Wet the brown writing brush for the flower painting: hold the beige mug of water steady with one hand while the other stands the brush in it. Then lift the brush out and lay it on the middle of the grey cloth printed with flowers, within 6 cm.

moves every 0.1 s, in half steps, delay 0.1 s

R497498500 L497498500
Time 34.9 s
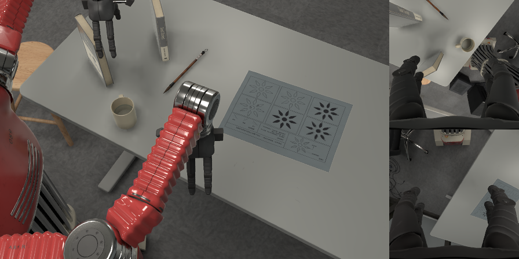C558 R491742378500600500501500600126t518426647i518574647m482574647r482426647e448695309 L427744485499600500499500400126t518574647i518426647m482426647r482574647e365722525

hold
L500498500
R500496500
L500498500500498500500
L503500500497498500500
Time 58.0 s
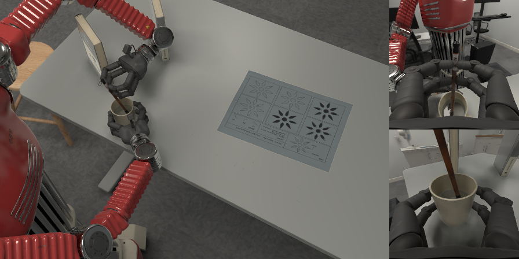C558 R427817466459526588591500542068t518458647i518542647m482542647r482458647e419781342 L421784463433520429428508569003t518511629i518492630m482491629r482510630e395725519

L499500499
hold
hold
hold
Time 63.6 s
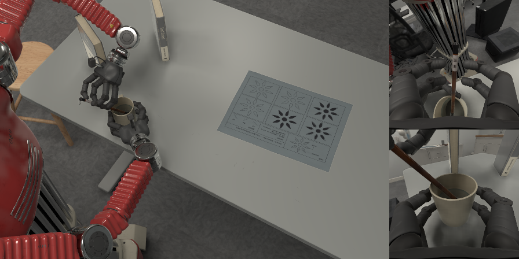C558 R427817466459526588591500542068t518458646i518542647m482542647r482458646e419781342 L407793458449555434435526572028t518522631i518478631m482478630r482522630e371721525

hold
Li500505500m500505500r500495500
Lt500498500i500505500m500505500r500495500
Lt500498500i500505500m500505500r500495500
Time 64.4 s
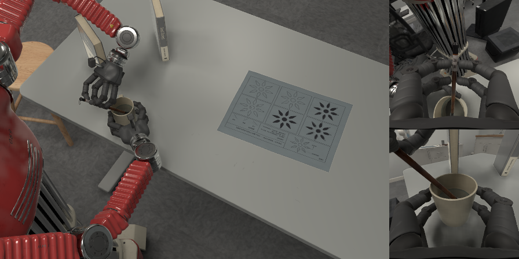C558 R427817466459526588591500542068t518458646i518542647m482542647r482458646e419781342 L407793458449555434435526572008t518513631i518489631m482489631r482511631e371721525

Lt500496500i500505500m500499500r500501500
Lt500496500i500505500m500499500r500501500
Lt500496500m500499499
Lt500495500
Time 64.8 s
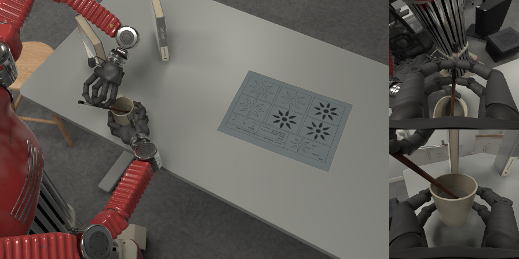C558 R427817466459526588591500542068t518458646i518542647m482542647r482458646e419781342 L407793458449555434435526572000t518509631i518494631m482490631r482511631e371721525

Lt500499498i500503498m500504498r500496498
Lt500497497i500507496m500507497r500493497
Lt500496496i500508495m500508496r500492496
Lm500508497
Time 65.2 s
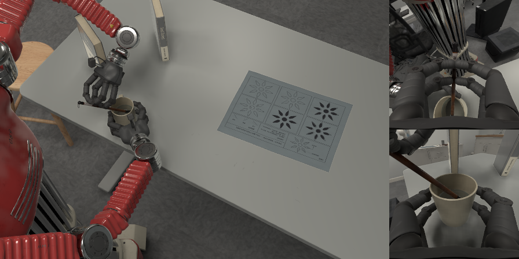C558 R427817466459526587591500542068t518458646i518542647m482542647r482458646e419781342 L407793458449555434435526572000t518508631i518495631m482491630r482510631e371721525

hold
hold
Lt500496498
hold
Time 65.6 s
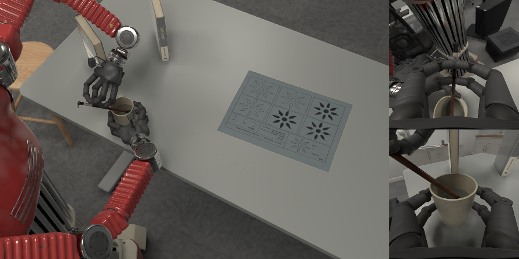C558 R427817466459526588591500542068t518458646i518542647m482542647r482458646e419781342 L407793458449555434435526572000t518507630i518496630m482491631r482510631e371721525

hold
Lt500498499i500503498m500504497r500496498
Lt500499499
hold
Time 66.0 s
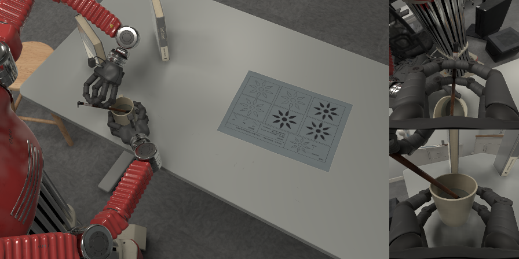C558 R427817466459526588591500542068t518458646i518542647m482542647r482458646e419781342 L407793458449555434435526572000t518507631i518495631m482491631r482510631e371721525

Li500503498
Lm500504498
hold
hold
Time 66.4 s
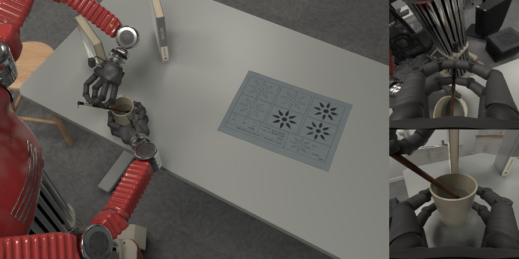C558 R427817466459526587591500542068t518458646i518542647m482542647r482458646e419781342 L407793458449555434435526572000t518508631i518496630m482491631r482510631e371721525

Lt500499499i500502498
Lt500500499i500501499m500503498r500497498
Lt500506500i500493500m500497499r500503499
Lt500512501i500485501m500490500r500509500
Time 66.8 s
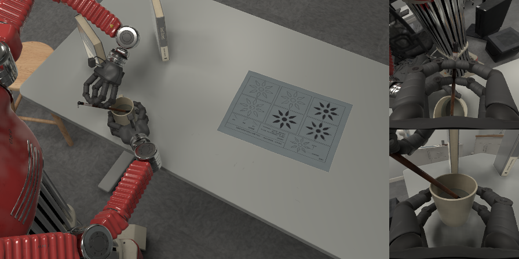C558 R427817466459526588591500542068t518458646i518542647m482542647r482458646e419781342 L407793458449555434435526572000t518508630i518495630m482491631r482510631e371721525

Lt500514502i500482501m500488500r500512501
Lt500510501i500487500m500490500r500510501
Lt500504500
Lt500501499
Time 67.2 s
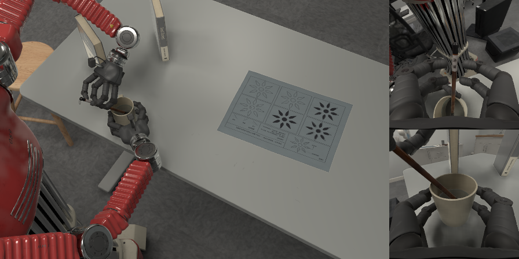C558 R427817466459526588591500542068t518458646i518542647m482542647r482458646e419781342 L407793458449555434435526572028t518523632i518479631m482480631r482521631e371721525

Lt500499499i500500501
Li500501500
hold
hold
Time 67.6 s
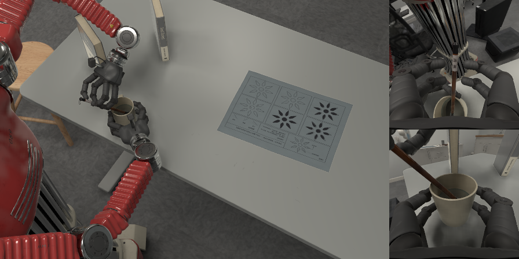C558 R427817466459526588591500542068t518458646i518542647m482542647r482458646e419781342 L407793458449555434435526572028t518522631i518478631m482478630r482522631e371721525

hold
L499500499
L497500497501498499500
L496500499
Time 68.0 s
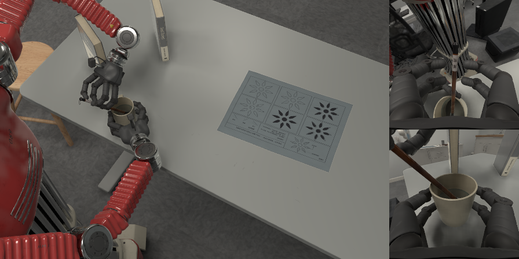C558 R427817466459526588591500542068t518458646i518542647m482542647r482458646e419781342 L407793458449556434435526572028t518522631i518478630m482478630r482522631e371721525

hold
L499498499
hold
hold
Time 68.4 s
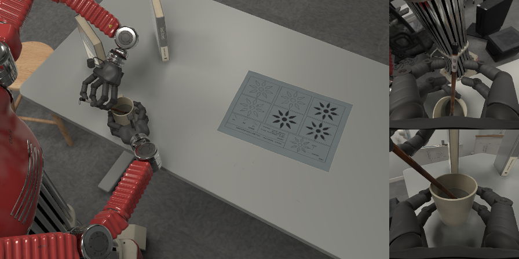C558 R427817466459526587591500542068t518458646i518542647m482542647r482458646e419781342 L407794458450556434435526571028t518522631i518478630m482478630r482522631e370721525

hold
Lt500497500i500503500m500503500r500496499
Lt500495500i500505500m500505500r500494499
Lr500495500
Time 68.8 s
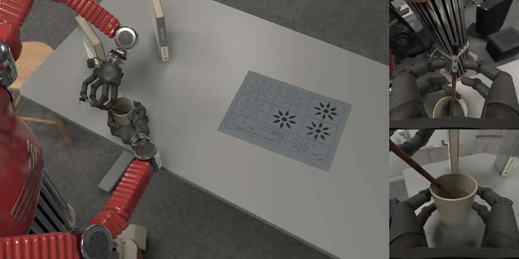C558 R427817466459526588591500542068t518458646i518542647m482542647r482458646e419781342 L407794457450556434435526571025t518521631i518479630m482479630r482520631e370721525

Lt500497500i500505500m500505500r500495500
Lt500497500i500505500m500505500r500495500
Li500505500m500505500r500495500
Lt500497500i500505500m500505500r500495500
